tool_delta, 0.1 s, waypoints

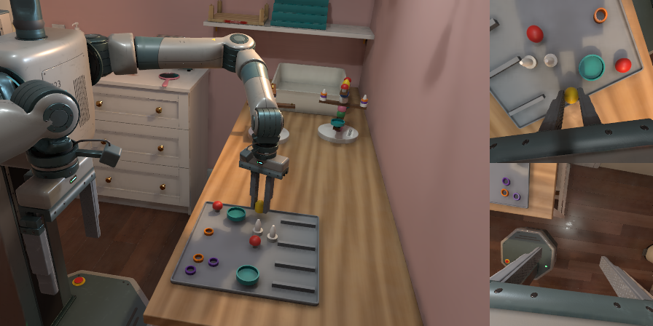R -263 472 531, 0 100 0, -16 0 -99, 128. L 78 659 982, 0 100 0, -88 0 48, 28. Base. Camera 698, 2 47 88, 100 -5 0

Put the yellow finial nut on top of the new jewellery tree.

R500499500500500500500 L411538442500500500485 B500499500
